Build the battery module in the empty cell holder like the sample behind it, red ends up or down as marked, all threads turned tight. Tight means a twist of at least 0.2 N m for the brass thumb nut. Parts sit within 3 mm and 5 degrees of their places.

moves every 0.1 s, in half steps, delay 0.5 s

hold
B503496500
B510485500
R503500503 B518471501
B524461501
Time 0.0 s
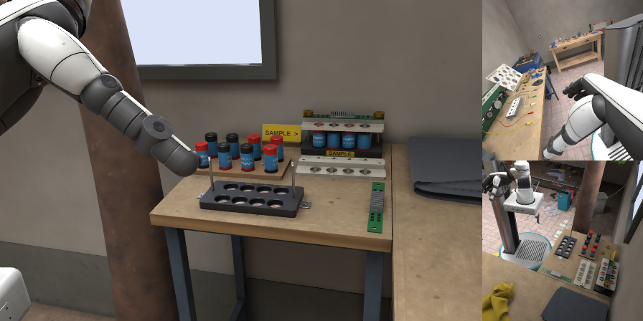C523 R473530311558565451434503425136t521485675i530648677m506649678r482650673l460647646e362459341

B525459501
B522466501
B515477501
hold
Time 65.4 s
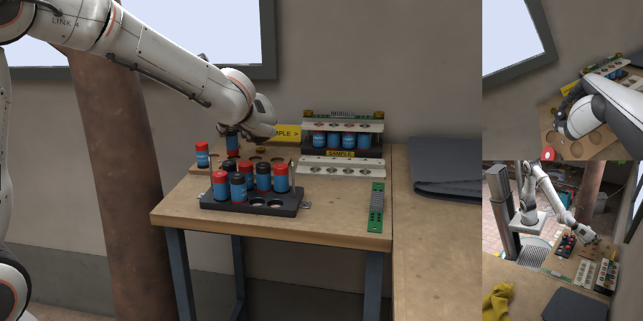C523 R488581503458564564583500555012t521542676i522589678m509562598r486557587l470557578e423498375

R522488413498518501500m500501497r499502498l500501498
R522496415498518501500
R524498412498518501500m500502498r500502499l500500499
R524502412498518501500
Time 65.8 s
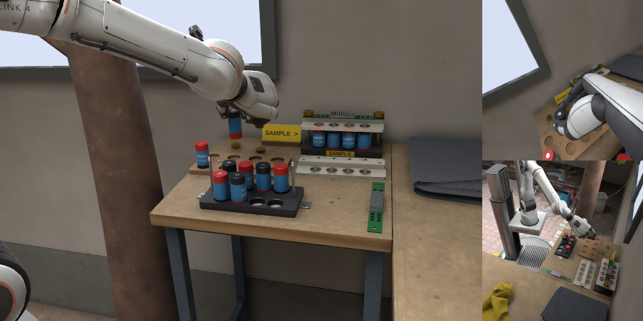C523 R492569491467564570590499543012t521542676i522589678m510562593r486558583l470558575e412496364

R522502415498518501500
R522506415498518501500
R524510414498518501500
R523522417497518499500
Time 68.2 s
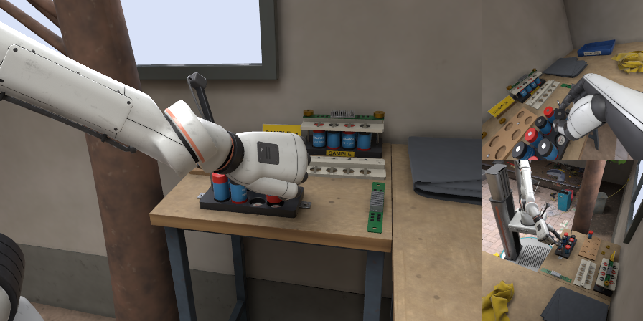C523 R510585438500564577600500500014t521542676i522589678m510564589r486560580l469559572e393497355

R500508500
R497506499
R497508499
R500508500
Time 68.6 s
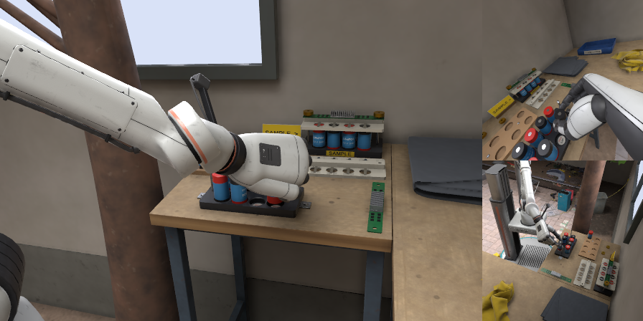C523 R510586438499564577600501500014t521542676i522589678m510564589r486560580l469559572e394496355

R500508500
R500506500
R500506500
hold
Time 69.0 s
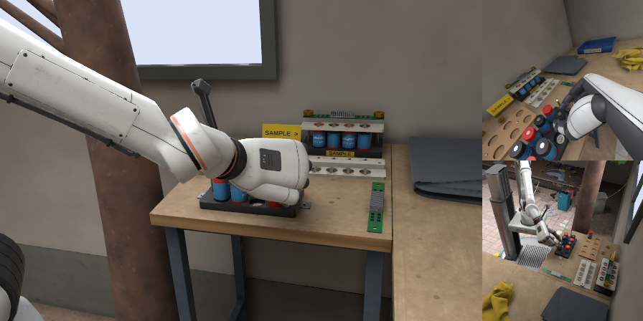C523 R510588438499564577600501500014t521542676i522589678m510564589r486560580l469559572e396496356

hold
R497500499
hold
hold
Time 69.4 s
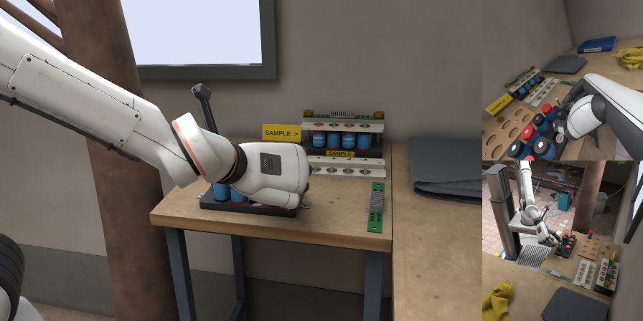C523 R510590438499564577600501500014t521542676i522589678m510564589r486560580l469559572e397496356

Rt502511498i502490498
Rt500501500i500499500
Rt500499500i500501500
Rt500498500i500501500
Ri500502499
Rt500498500i500502500
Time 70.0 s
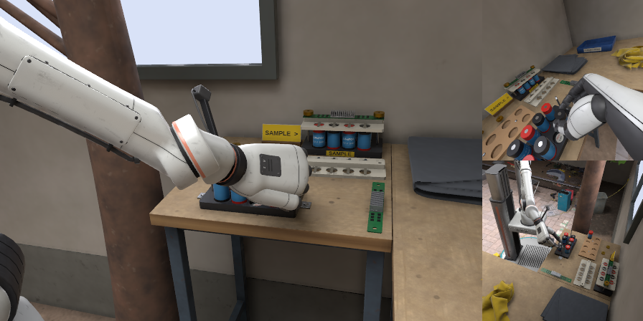C523 R510590438499564577600501500014t521542676i522589678m510564589r486560580l469559572e397496356

Rt500495500i499507500m500500503r500498503l500499502
Ri499506500m499498510r500497509l501497508
Rt500498500m499499507r500499507l501498505
Ri500501500m500499505r500499504l502497505
R500490500m500500503r500500503l501498504
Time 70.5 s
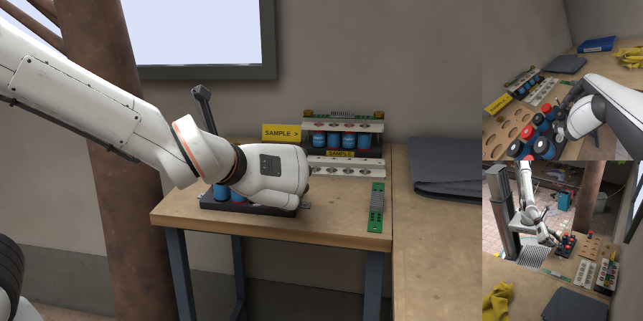C523 R510590438499564577600501500018t521539677i522591678m510564589r486560580l469559572e397496356

R500470500
R501452504499496498500m500500503r500500503
R500444506496486499500m500500503r500500503l500500502
R496450514492478501500m500500503r500500503
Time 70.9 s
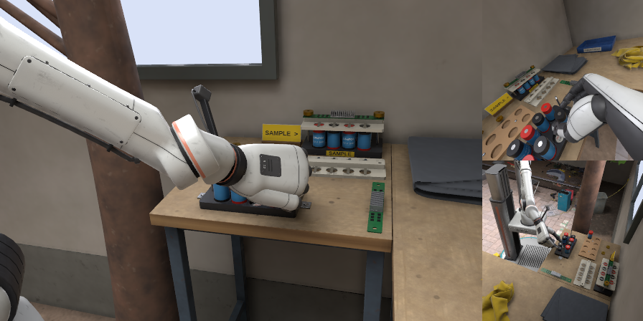C523 R510590438499564577600501500024t521535677i521598678m509562596r486558587l469557578e397496356

R485460530489472499500m500500503r500500503l500501502
R473470545487466498500m500500503
R469482552486464496500m499500503
R466490557488464496500m499500503
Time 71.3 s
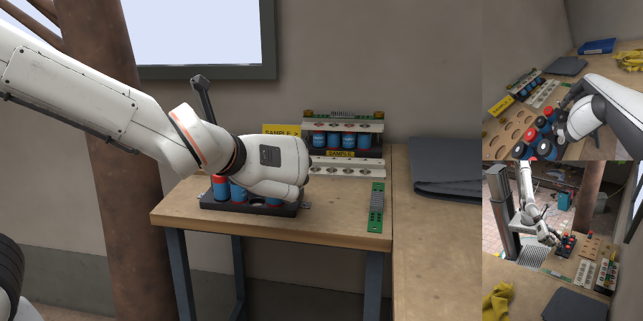C523 R510582439498564576600501502024t521535677i521598678m509562599r486558590l470555582e393497355

R465494560488464496500
R464496558490464495500
R464498558492464494500
R463498559492464494500
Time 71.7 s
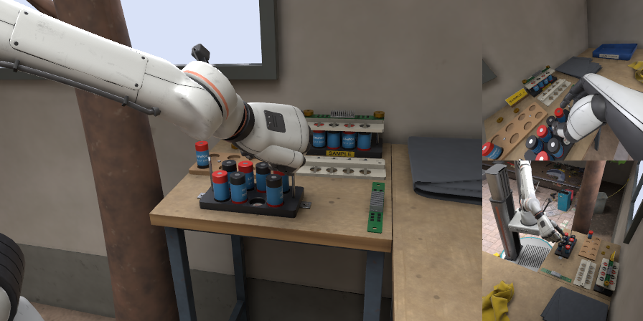C523 R505575445483571568597501524023t521535677i521598678m509561603r486558594l469555584e396496355

R461496561491464492500
R461496561491464492500
R463498559491464492500
R463498559493464492500
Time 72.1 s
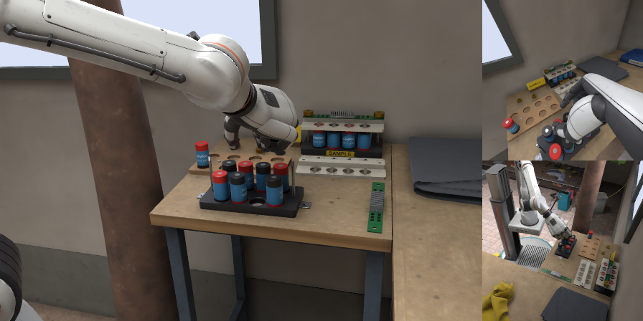C523 R496575457469578554587501549023t521535677i522598678m509561605r486558594l469555584e404495358

R461496559494466489500
R460496557496466489500
R458498558496464489500
R460502557497466491500
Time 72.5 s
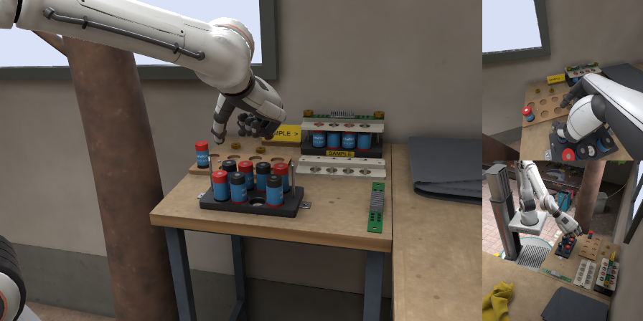C523 R488575469461584538571501571023t521535677i522598678m509561605r486558594l469555584e412495363

R461508555497468491500
R464514550497468491500
R472520537499472492500
R481524525502480493500
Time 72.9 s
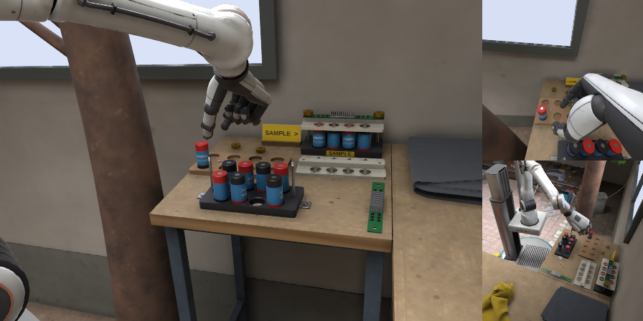C523 R479574481461589522549500587023t521535677i522598678m509561605r486558594l469555584e418497370

R490524514503488495500
R494522506501494497500
R498512501
hold
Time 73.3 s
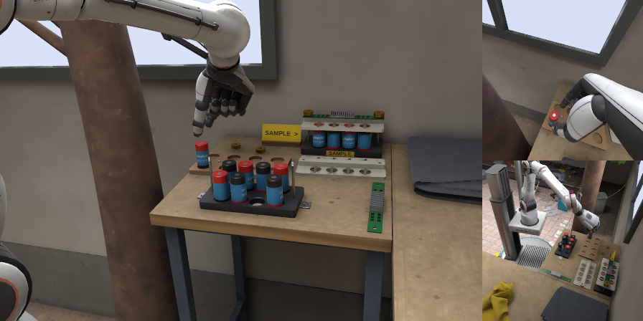C523 R471577492464593509526501597023t521535677i522598678m509561605r486558594l469555584e424499378

hold
hold
hold
hold
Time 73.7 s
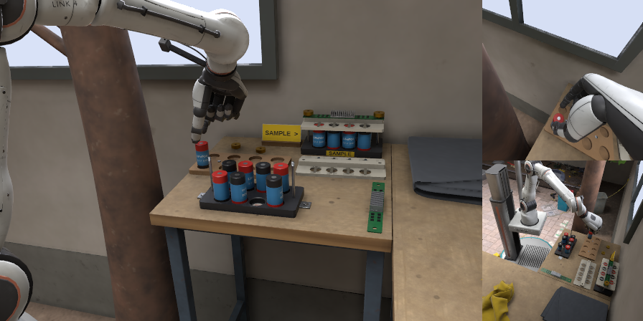C523 R469583495467594506518500598023t521535677i522598678m509561605r486558594l469555584e425500381

R499498496
hold
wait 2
R499512498
R499528498
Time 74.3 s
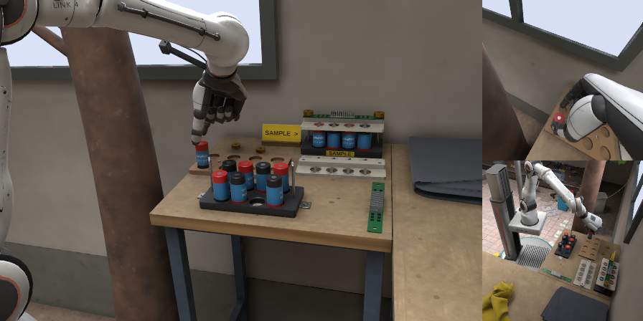C523 R469583494467594507518499598023t521535677i522598678m509561605r486558594l469555584e425500381

R499532498
R499524498
R497510499
R499502498500500500500
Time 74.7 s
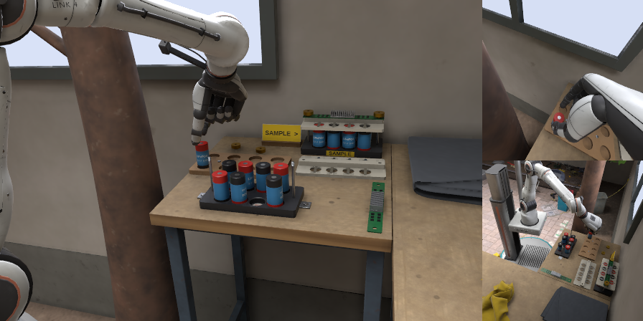C523 R469584494467594507518499598023t521535677i522598678m509561605r486558594l469555584e425500381

R499498498
hold
Rt500503500i500497500
Rt500505500i500494500
